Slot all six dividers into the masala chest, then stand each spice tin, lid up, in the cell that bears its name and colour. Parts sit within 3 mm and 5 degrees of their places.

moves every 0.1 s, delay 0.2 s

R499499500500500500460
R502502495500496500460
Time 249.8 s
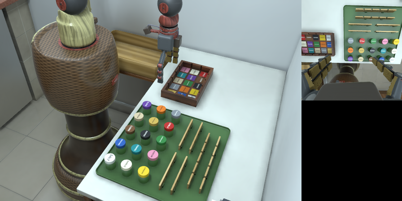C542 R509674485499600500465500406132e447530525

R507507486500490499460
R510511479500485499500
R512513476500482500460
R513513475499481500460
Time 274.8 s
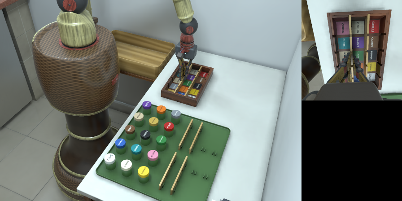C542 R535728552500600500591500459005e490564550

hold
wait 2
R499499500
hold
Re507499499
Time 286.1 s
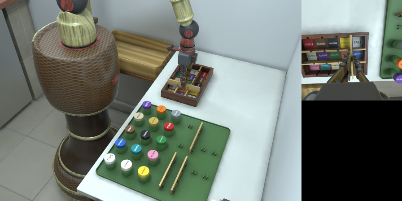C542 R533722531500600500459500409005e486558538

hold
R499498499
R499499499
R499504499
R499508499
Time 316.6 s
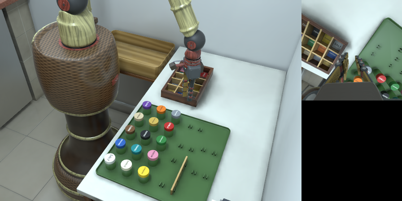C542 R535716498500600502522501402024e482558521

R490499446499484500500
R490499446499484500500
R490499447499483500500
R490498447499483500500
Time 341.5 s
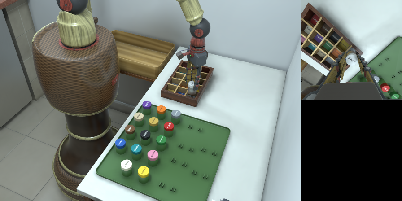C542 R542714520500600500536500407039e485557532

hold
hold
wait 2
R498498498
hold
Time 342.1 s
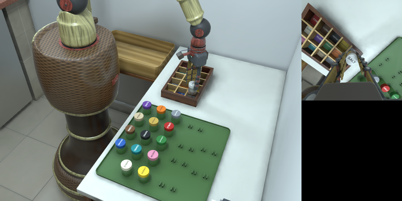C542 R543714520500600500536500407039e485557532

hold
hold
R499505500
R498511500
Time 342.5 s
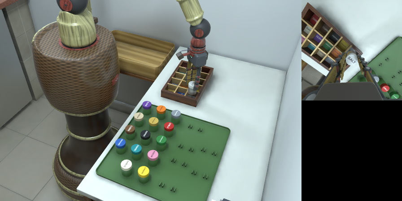C542 R543714519500600500536500407039e485557532

R498516500
R499517500500500499500
R499513500
R498507499
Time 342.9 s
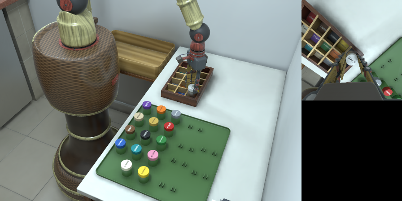C542 R542720519499600500536500407039e488561531

R498503499
R499502500500500500516
R499500500
hold
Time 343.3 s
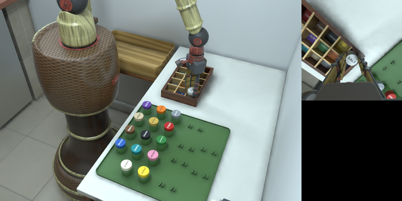C542 R542724519500600500536500407039e490564531

hold
hold
hold
hold
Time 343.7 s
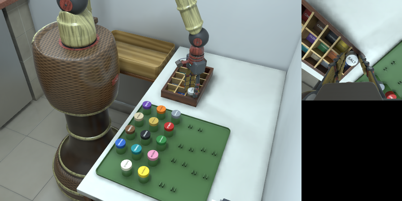C542 R542724519500600500536500407054e490564531

hold
R499491499
R498483498
R494475492
R488474484
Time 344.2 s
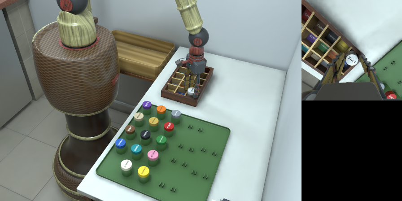C542 R542723519500600500536500407055e489563531

R481482471
R473493460
R469499455
R470499454
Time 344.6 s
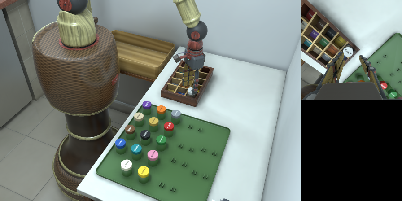C542 R538714512500600500536500407055e483556528

R469499455
R469499455
R469499455
R469499455
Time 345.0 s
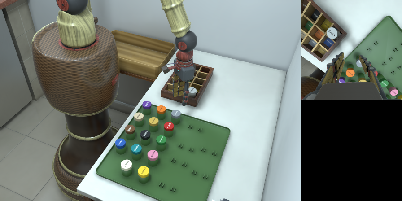C542 R526714493500600501536501407055e476555516

R470499455
R470499455
R470498455
R469498455
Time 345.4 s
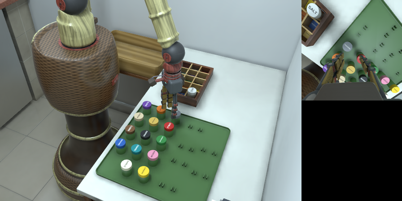C542 R513714473501600501536501407055e469555505

R470499455
R470499456
R470499456
R470498455
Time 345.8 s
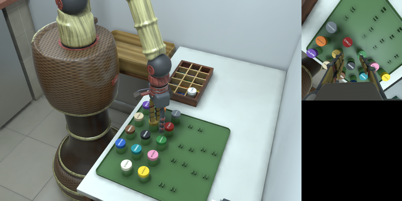C542 R500714453501600501536501407055e461556494

R470499456
R470498456
R470499456
R470498456
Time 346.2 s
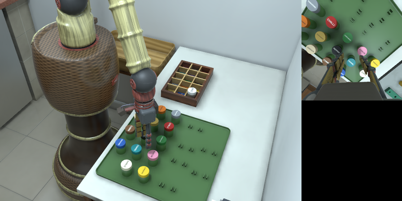C542 R488714433501600501536501407055e454559483

R470498456
R471499457
R472501458
R474504462
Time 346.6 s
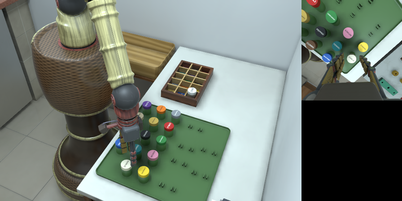C542 R475714413501600501536501407055e446563473

R482508474
R490511487
R496507497
hold
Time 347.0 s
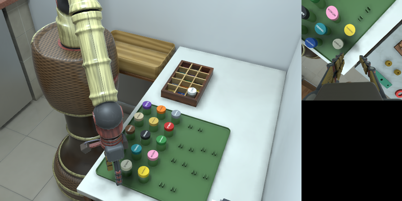C542 R465717397501600501536501407055e440570464

R500497501
hold
hold
hold
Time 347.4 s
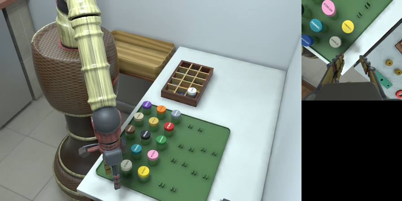C542 R464719396500600500536500407055e440572463

R500499502
R501498503
hold
hold
hold
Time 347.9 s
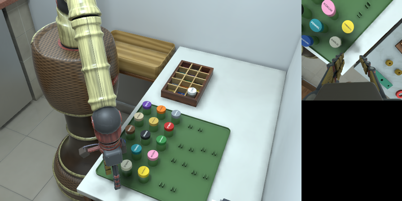C542 R464719396500600500536500407055e440572463

R499492502
R499485505
R500485518
R501491533
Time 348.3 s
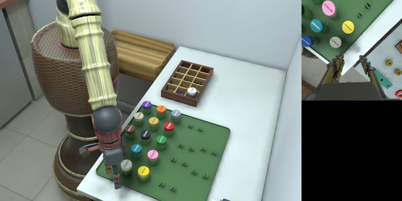C542 R465718396500600500536500407055e440571464

R501496545
R501497551
R501498554
R501499553
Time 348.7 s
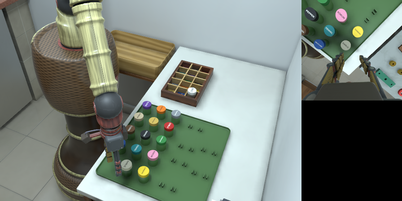C542 R465714408500600500536500407055e440563471

R501502551
R500505546
R500509533
R500511518
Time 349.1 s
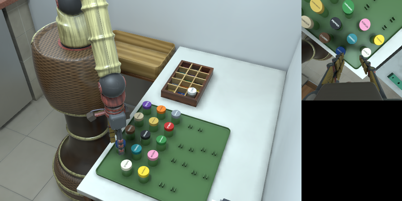C542 R465715431500600499536499407055e442556482

R500507507
hold
R499498502
hold
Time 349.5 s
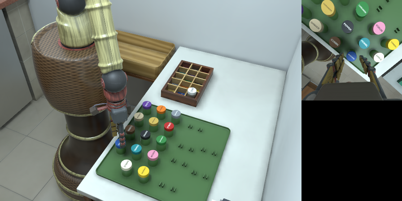C542 R465719440500600500536500407055e443556483

hold
hold
R500507501
R501515502500500500481
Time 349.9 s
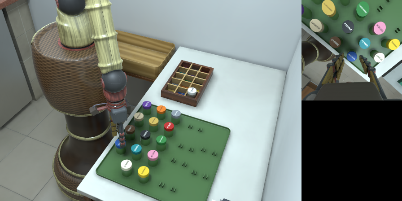C542 R465719441500600500536500407055e443556484

R500516502
R500510501
R499504501
hold
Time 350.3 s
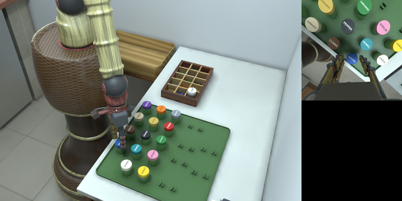C542 R465724441500600501536501407055e445560481

hold
hold
R500490501
R500480501499500500496
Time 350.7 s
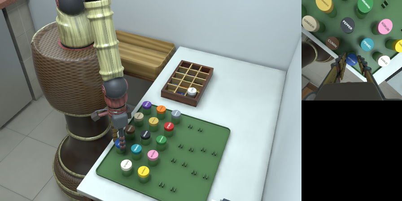C542 R465726441500600500536500407040e445561480

R501466502
R502457506
R511458516
R521466528
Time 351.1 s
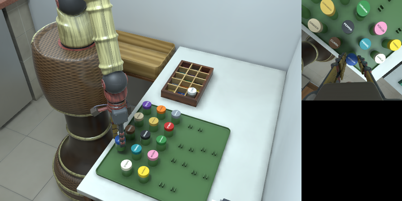C542 R465718441500600499536499407039e443555485

R530480537
R534492543
R535498546
R535499546
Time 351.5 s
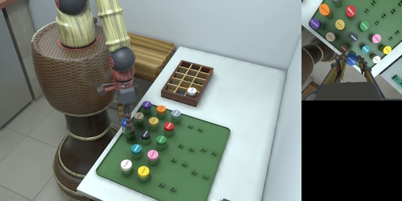C542 R473704451500600499536499407039e444545498

R535499545
R535499545
R535499546502500499500
R535499546
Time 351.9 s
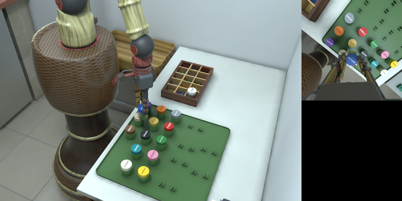C542 R488704471499600498536499407039e452543508

R535499546
R535499546
R535499546
R535499545
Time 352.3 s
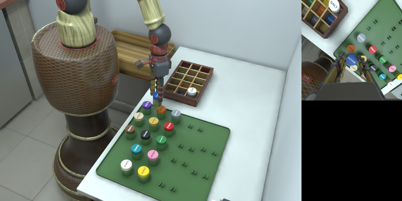C542 R503704490499600499536499407039e460543518

R536499544
R535499544
R531502541
R526505535
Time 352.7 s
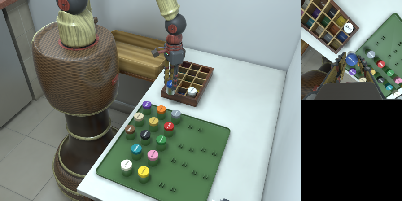C542 R519704510499600499536499407039e468545528

R517508522
R508508510
R501505503
R499501501
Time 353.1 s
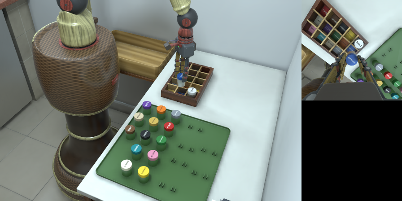C542 R530706524499600499536499407039e475548536

hold
hold
hold
hold
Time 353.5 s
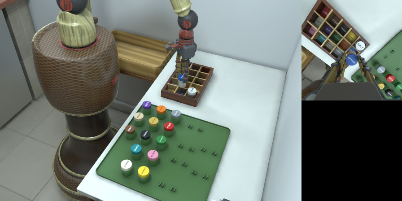C542 R530708525500600500536500407039e476549536

R498498498
hold
hold
R499499499
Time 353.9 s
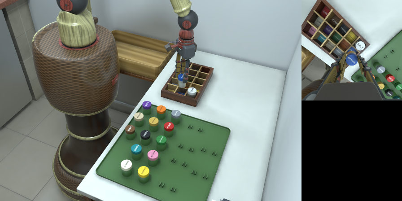C542 R530708525500600500536500407039e476549536

hold
hold
R499505500
R499512500
R499519499
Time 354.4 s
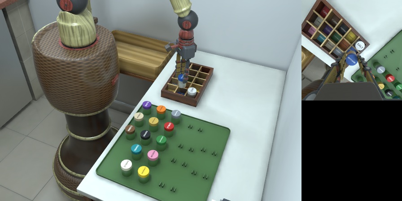C542 R530708525500600500536500407039e476550535

R500521499
R499522499
R498520500
R498514500
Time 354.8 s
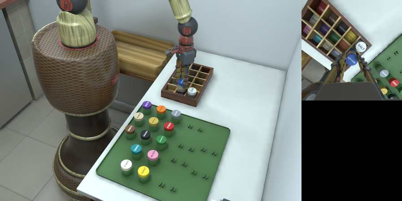C542 R531716525499600500536500407039e481555534

R498507500
R499503500
R499502499500500500516
hold
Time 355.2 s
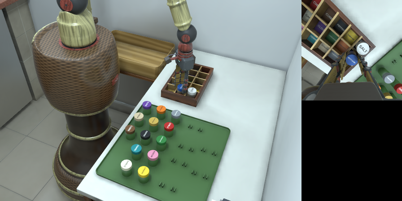C542 R530724525500600500536500407039e485560534

hold
hold
hold
R499498500
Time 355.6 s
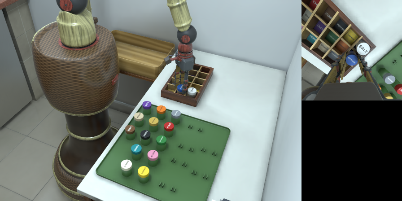C542 R530724525499600500536500407040e485560533

hold
hold
hold
hold
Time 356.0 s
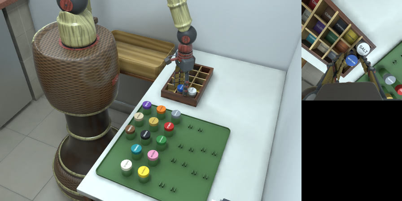C542 R530724525500600500536500407056e485561534

R499491499
R498482498
R496475490
R491474479
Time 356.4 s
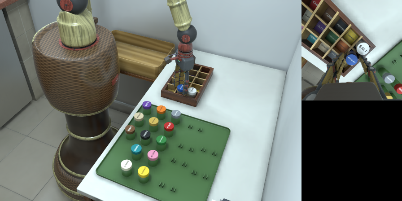C542 R531722525500600500536500407055e485560534

R486482464
R482493452
R481499447500500500500
R481499447
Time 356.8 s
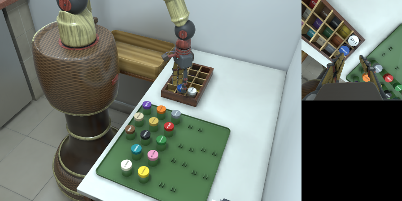C542 R526714513500600500536500407055e478553529

R480499448
R480499447
R480499447
R480499447
